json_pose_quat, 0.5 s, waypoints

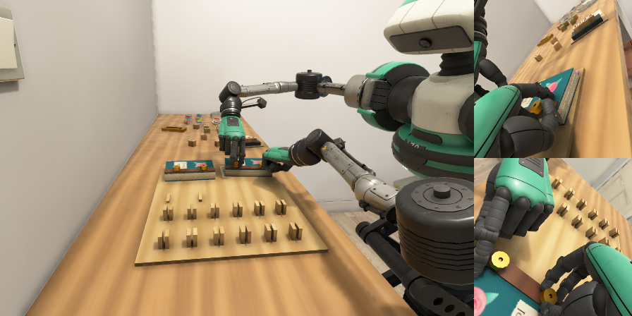R 529 -224 49, 1 5 -100, -1 100 5, 8, tips 13 35 123, 24 59 125, 1 56 123, -10 42 56, -22 42 51. L 422 -181 16, 17 -32 -93, -44 82 -37, 0, tips 33 -78 95, 29 -110 121, 5 -40 64, -10 -37 58, -22 -38 54. Base. Camera 626 559 330, -12 -94 -32, -99 11 3
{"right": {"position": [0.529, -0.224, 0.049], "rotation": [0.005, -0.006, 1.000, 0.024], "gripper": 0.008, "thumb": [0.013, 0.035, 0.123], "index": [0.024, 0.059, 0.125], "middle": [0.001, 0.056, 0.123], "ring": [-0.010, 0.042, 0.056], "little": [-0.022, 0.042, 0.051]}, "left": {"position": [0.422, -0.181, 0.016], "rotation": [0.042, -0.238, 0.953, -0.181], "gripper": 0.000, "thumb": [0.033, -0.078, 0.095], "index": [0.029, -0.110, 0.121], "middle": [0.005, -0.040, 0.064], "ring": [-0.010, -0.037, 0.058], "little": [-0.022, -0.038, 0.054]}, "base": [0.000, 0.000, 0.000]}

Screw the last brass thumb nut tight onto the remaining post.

{"right": {"position": [0.530, -0.225, 0.049], "rotation": [0.007, 0.081, 0.996, 0.024], "gripper": 0.000, "thumb": [0.023, 0.069, 0.105], "index": [0.020, 0.039, 0.116], "middle": [0.006, 0.044, 0.117], "ring": [-0.010, 0.043, 0.056], "little": [-0.021, 0.042, 0.051]}, "left": {"position": [0.422, -0.181, 0.010], "rotation": [0.040, -0.238, 0.956, -0.168], "thumb": [0.034, -0.078, 0.095], "index": [0.028, -0.099, 0.125], "ring": [-0.010, -0.038, 0.058]}}
